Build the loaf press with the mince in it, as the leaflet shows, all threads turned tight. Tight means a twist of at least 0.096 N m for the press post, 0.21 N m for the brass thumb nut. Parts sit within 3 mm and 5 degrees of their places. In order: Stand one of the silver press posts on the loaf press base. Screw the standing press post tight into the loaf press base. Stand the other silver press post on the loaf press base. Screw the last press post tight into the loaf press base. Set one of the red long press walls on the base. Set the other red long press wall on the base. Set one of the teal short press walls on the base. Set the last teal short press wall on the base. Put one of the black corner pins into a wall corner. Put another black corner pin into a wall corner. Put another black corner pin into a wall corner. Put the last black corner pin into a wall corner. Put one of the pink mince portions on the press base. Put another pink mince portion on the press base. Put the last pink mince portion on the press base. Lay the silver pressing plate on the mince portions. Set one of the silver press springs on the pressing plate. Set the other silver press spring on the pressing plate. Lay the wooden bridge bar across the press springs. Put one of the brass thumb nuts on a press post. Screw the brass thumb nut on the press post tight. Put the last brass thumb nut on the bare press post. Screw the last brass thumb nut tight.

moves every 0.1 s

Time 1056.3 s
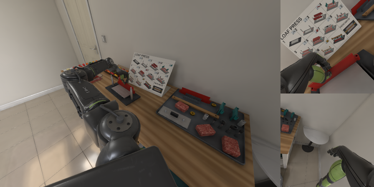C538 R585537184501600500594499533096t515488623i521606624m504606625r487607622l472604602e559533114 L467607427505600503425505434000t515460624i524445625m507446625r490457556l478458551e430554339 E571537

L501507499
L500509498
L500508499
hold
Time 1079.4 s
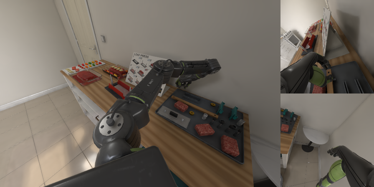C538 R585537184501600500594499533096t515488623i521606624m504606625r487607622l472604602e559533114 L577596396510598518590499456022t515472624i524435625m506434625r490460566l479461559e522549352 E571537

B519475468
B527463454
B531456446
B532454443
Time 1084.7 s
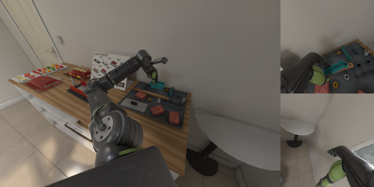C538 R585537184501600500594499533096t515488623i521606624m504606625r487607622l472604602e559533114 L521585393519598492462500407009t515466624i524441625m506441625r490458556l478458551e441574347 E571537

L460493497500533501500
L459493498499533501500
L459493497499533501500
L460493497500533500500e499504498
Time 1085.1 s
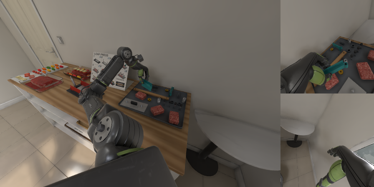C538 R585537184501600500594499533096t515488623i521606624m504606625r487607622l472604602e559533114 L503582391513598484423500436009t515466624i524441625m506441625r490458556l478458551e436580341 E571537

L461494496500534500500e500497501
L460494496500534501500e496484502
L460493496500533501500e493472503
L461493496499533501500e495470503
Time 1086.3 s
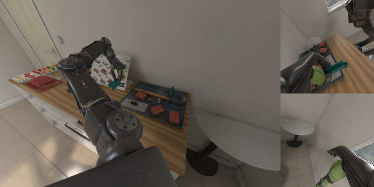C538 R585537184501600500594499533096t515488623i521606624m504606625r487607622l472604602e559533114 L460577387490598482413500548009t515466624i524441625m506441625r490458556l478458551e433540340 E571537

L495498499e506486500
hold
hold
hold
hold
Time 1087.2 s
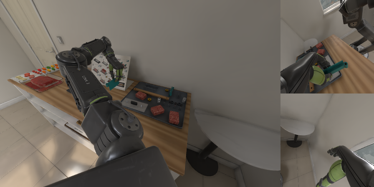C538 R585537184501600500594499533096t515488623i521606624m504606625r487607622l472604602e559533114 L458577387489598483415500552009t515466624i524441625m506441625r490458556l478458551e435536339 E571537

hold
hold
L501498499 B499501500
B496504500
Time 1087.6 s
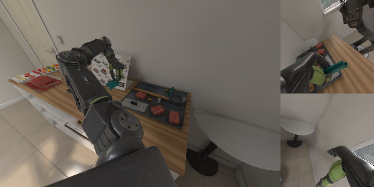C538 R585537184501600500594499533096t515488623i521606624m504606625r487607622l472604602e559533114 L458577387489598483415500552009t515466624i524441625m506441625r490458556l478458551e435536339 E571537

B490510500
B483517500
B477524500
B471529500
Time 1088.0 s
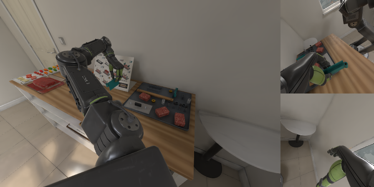C538 R585537184500600500594500533096t515488623i521606624m504606625r487607622l472604602e560533114 L458576387489598483415499552009t515466624i524441625m506441625r490458556l478458551e436536339 E571537

B466534500
B462539500
B458543500
B455546500
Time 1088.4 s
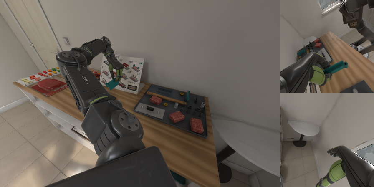C538 R585537184500600500594499533096t515488623i521606624m504606625r487607622l472604602e562533113 L458577387489598483415499552009t515466624i524441625m506441625r490458556l478458551e437536338 E571537

B452548500
B451549500
B450550500
B451550500
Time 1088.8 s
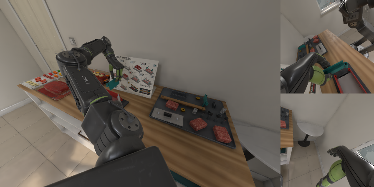C538 R585537184501600500594499533096t515488623i521606624m504606625r487607622l472604602e563533113 L458577387489598483415500552009t515466624i524441625m506441625r490458556l478458551e438536338 E571537

B453548500
B455546500
B458543500
B462539500
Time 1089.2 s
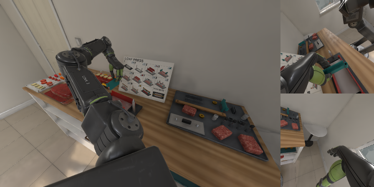C538 R585537184501600500594499533096t515488623i521606624m504606625r487607622l472604602e562533113 L459577387489598483415500552009t515466624i524441625m506441625r490458556l478458551e438536338 E571537

B467534500
B471529500
B476524500
B482518500
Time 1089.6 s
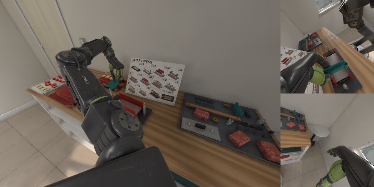C538 R586537184501600500594499533096t515488623i521606624m504606625r487607622l472604602e561534113 L459577387489598483415500552009t515466624i524441625m506441625r490458556l478458551e437536338 E571537

B489511500
B495505500
hold
hold
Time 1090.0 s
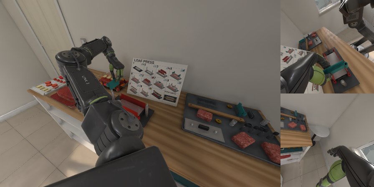C538 R586537184500600500594499533096t515488623i521606624m504606625r487607622l472604602e559534114 L459576387489598483415500552009t515466624i524441625m506441625r490458556l478458551e435536339 E571537

hold
hold
hold
hold
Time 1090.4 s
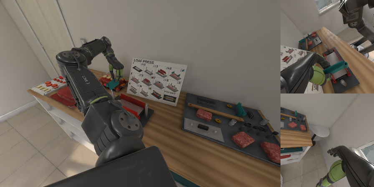C538 R585537184501600500594499533096t515488623i521606624m504606625r487607622l472604602e559533114 L458577387489598483415500552009t515466624i524441625m506441625r490458556l478458551e435536339 E571537

hold
hold
R502500499
Le502494500
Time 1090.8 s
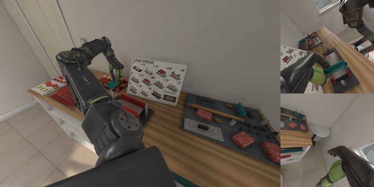C538 R585537184501600500594499533096t515488623i521606624m504606625r487607622l472604602e559533114 L458577387489598483415500552009t515466624i524441625m506441625r490458556l478458551e435536339 E571537

Lt502484495i498510497r500499499e505488499
Le507485499
Le507486499
L501498499
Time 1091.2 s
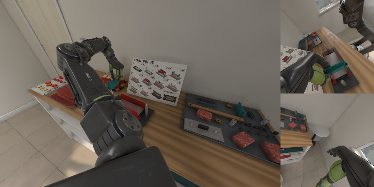C538 R585536184501600500594499533096t515488623i521606624m504606625r487607622l472604602e559533115 L459577387489598483415500552009t515466624i524442625m506442625r490457556l478458551e437530339 E571537

hold
hold
hold
hold
L502500499
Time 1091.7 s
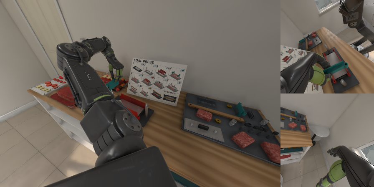C538 R585536184501600500594499533096t515488623i521606624m504606625r487607622l472604602e559533115 L458577387489598483415500552009t515466624i524442625m506442625r490457556l478458551e437530339 E571537

L504507499
L505516499
L504526499e498506501
L502532499e498507502
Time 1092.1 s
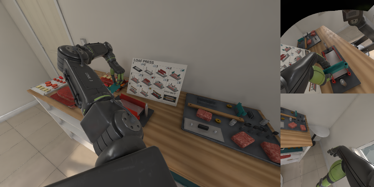C538 R585536184501600500594499533096t515488623i521606624m504606625r487607622l472604602e559533115 L459586387489598483414500552009t515466624i524442626m506442625r490457556l478458551e436532339 E571537

L501529499501501501500
L502522499
L502511499
hold
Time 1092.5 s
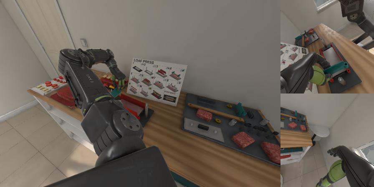C538 R585537184501600500594499533096t515488623i521606624m504606625r487607622l472604602e559533114 L460594387489598483415499552009t515466624i524442626m506442625r490457556l478458551e436535340 E571537

hold
hold
L501499500
Le503497501
Le507490501
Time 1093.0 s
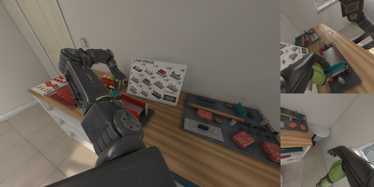C538 R585537184501600500594499533096t515488623i521606624m504606625r487607622l472604602e559533115 L460594387489598483415499552009t515466624i524442626m506442625r490457556l478458551e436534340 E571537

L501498499e510485502
Le511485502
L501498499e512486503
Le513487503
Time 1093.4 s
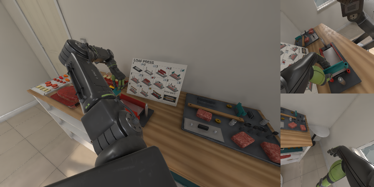C538 R585537184501600500594499533096t515488623i521606624m504606625r487607622l472604602e559533115 L460594387489598483415499552009t515466624i524442626m506442625r490457556l478458551e441528341 E571537

hold
Le505496501
hold
L501498499
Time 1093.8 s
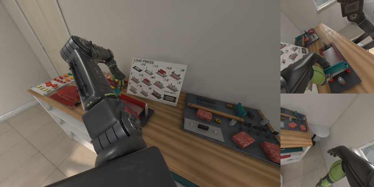C538 R585536184501600500594499533096t515488623i521606624m504606625r487607622l472604602e559533115 L460594387489598483415499552009t515466624i524442626m506442625r490457556l478458551e443526341 E571537

hold
Lm500507497
L501499499497500500500
L501499500493500500500e501515509
L501501500489499500500e501525514
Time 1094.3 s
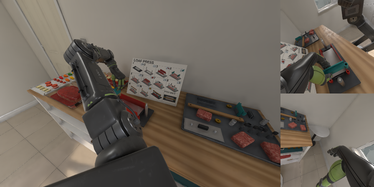C538 R585537184501600500594499533096t515488623i521606624m504606625r487607622l472604602e559533115 L459594387489597477415503552009t515466624i524442626m507442625r490457556l478458551e444528343 E571537

L501501501487499500500
L501502500489499500500e506524514
L502502500
L501504499499500500500e497510502
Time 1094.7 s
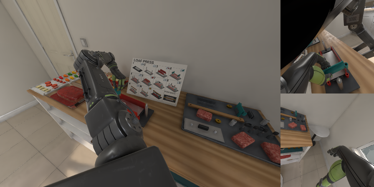C538 R585537184501600500594499533096t515488623i521606624m504606625r487607622l472604602e559533114 L459596387490593465414510550009t515466624i524442626m507442625r490457556l478458551e445538348 E571537

L500506498499500499500e497510501
L501506500e499511503
L502503503499500498500e502511504
L502501502501500496500e498508501
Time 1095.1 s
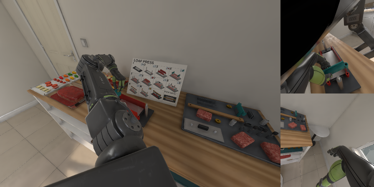C538 R585537184501600500594499533096t515488623i521606624m504606625r487607622l472604602e559533114 L459598388493593464415513550009t515466624i524442625m507442625r490457556l478458551e445542349 E571537

L499502498505500493500e486504492
L497504495506499492500
L497509495503499494500e488508493
L498514497
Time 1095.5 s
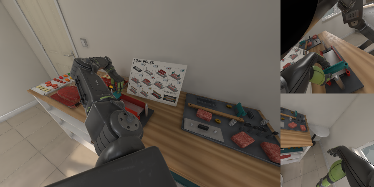C538 R585537184501600500594499533096t515488623i521606624m504606625r487607622l472604602e559533115 L459602387502595469416518550009t515466624i524442625m507442625r490457556l478458551e439544346 E571537

L500515500
L502513500501501502500e498507499
L505510498504501506500e492502495
L504506497505500507500
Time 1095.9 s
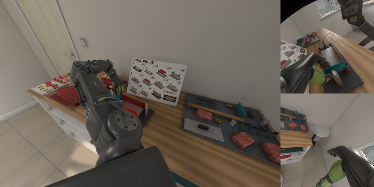C538 R585537184501600500594499533096t515488623i521606624m504606625r487607622l472604602e559533114 L459607386498596471415514551009t515466624i524442625m507442625r490457556l478458551e438547345 E571537

L503505497503500505500
L502504498502500504500
L503502499503500505500
L503500500503500504500
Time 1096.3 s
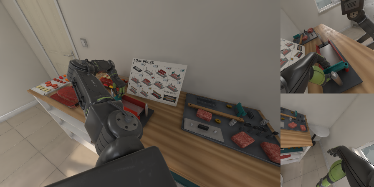C538 R585537184501600500594499533096t515488623i521606624m504606625r487607622l472604602e559533114 L459609386490597476414504552009t515466624i524442625m507442625r490457556l478458551e436545344 E571537

L502502499502500502500
L501506499
L501508499
L501509499
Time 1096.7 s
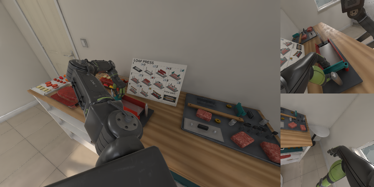C538 R585537184501600500594499533096t515488623i521606624m504606625r487607622l472604602e559533115 L459611387490597478414503551009t515466624i524442625m507442625r490457556l478458551e436545344 E571537

hold
hold
hold
L502500499500500503500
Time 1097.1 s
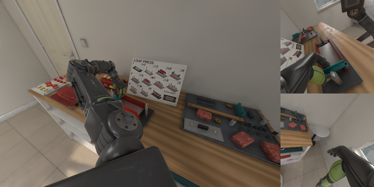C538 R585537184501600500594499533096t515488623i521606624m504606625r487607622l472604602e559533115 L459611386489597478414502551009t516467624i524442625m507442625r490457556l478458551e436545344 E571537

L502497499501500505500
L502497500501500504500
L501497500
hold
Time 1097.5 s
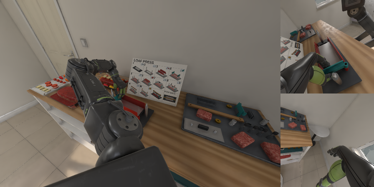C538 R585537184501600500594499533096t515488623i521606624m504606625r487607622l472604602e559533114 L459611386485596478414498551009t516467624i524442625m507442625r490457556l478458551e436544343 E571537

L500498500
hold
L501499499
L501502499
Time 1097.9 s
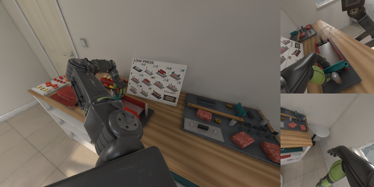C538 R585537184501600500594499533096t515488623i521606624m504606625r487607622l472604602e559533115 L459611386485596478414498551009t516467624i524442625m507442625r490457556l478458551e436544343 E571537

L502504499
L502505499
L502505499
L502503499
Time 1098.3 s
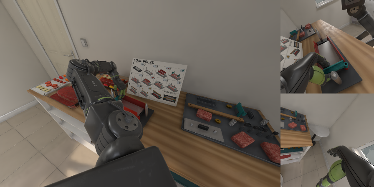C538 R585537184501600500594499533096t515488623i521606624m504606625r487607622l472604602e559533114 L460614386485596478414498551009t516467624i524442625m507442625r490457556l478458551e436545343 E571537

hold
hold
hold
Le497506499
Le494513498
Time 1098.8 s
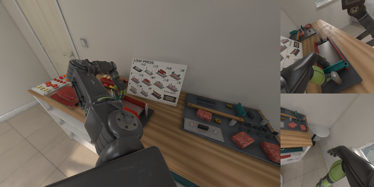C538 R585537184501600500594499533096t515488623i521606624m504606625r487607622l472604602e559533115 L460613386485596478414498551009t516467624i524442625m507442625r490457556l478458551e436546343 E571537

Le493516497
L501500499e494517499
Le495514498
Le496513498
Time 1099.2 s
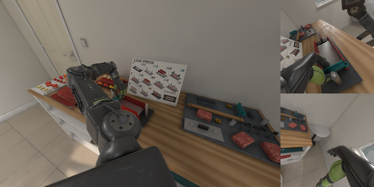C538 R585537184501600500594499533096t515488623i521606624m504606625r487607622l472604602e559533115 L460613386485597479414498552009t516467624i524442625m507442625r490457556l478458551e433552342 E571537

hold
hold
hold
hold
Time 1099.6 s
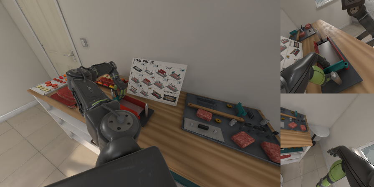C538 R585536184501600500594499533096t515488623i521606624m504606625r487607622l472604602e559533115 L459613386485597479414498552009t516467624i524442625m507442625r490457556l478458551e432554342 E571537

L501499500
hold
hold
L502499499
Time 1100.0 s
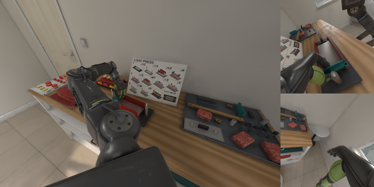C538 R585536184501600500594499533096t515488623i521606624m504606625r487607622l472604602e559533115 L459613386485596479414498552009t516467624i524442625m507442625r490457556l478458551e433554342 E571537

L501499499t501483494m499506498
L501499500
hold
hold
hold
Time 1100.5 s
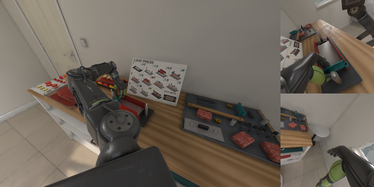C538 R585536184501600500594499533096t515488623i521606624m504606625r487607622l472604602e559533115 L459613386485596479414498552009t515466624i524442625m506442625r490457556l478458551e433554342 E571537

L502500499t500491498i499505499m500503499
L502499499499500500500t501500500i500501500m500501500
L502489499t500502500i500498500m500498500
L503478499500499500500t500504500i500496500m500496500
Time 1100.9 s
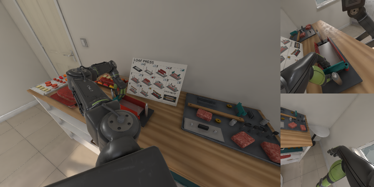C538 R585536184501600500594499533096t515488623i521606624m504606625r487607622l472604602e559533114 L460610386485596478414499551013t515469625i524441626m506440626r490457556l478458551e433554342 E571537

L507470499500496500500t500505499i500493499m500493499r500501502l500501501
L514470500500491500500t500503500m500495500r500502506l501503503
L528476501500483500500r500501504l500501504
L540482501501475500500r500503504l500501503
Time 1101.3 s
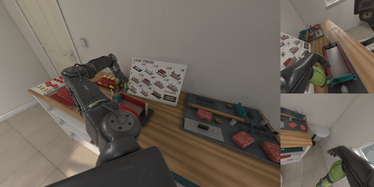C538 R585536184501600500594499533096t515488623i521606624m504606625r487607622l472604602e559533115 L468599387489596476406498535023t515472624i524434625m506435625r490459560l478460554e431551340 E571537

L547487501501471499500t500499500r500501505l501501506
L548490501501470499500
L548492501502470499500r500499503
L549493501502469499500r500500502
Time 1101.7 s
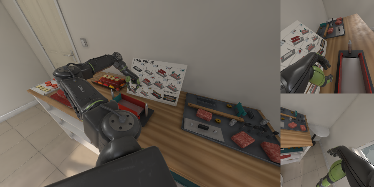C538 R585536184501600500594499533096t515488623i521606624m504606625r487607622l472604602e559533115 L489595387501597474400498491022t515472624i524434625m506435625r490460565l479461559e428549336 E571537

L548494501502469499500r500500501
L548494501502469499500
L548495501502470499500e505475498
L548495501502470499500e512469502
